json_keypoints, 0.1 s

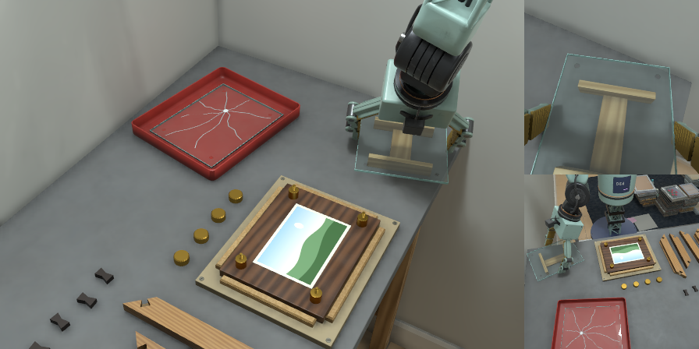R 676 -479 25, 15 -47 -87, -95 -31 0, 169. Camera 456 507 808, 35 -65 -68, -87 -49 2
{"arm": {"points": [658.1, -421.8, 129.2, 766.3, -449.4, 25.0, 586.7, -508.0, 25.3]}}

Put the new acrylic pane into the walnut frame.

{"arm": {"points": [658.5, -420.4, 140.2, 762.1, -449.5, 35.9, 591.5, -505.1, 36.4]}}
